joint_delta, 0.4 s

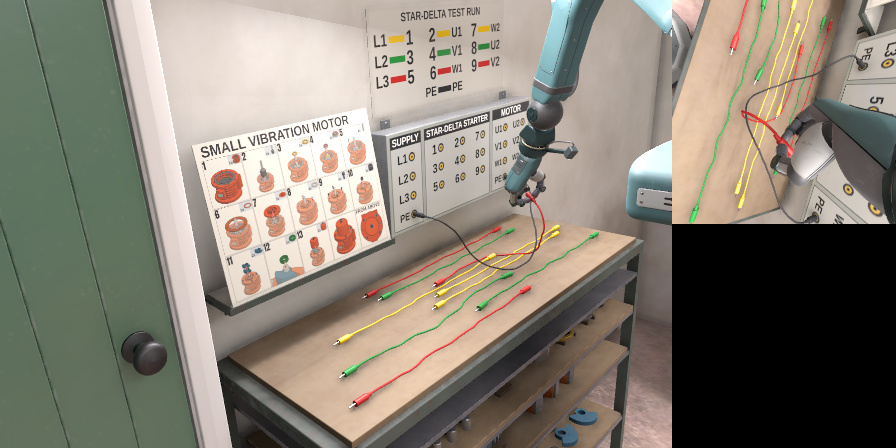R joints 18 41 120 -3 -82, 494 -177 1037, 2 -64 -77, 55 65 -52, 0, tips 18 36 106, 19 57 108, 6 45 63. Torso joints 870. Camera -183 1025 1472, 72 -61 -33, -66 -74 -9

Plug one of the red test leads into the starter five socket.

R397489415662374500t501510495i503489493m500500500
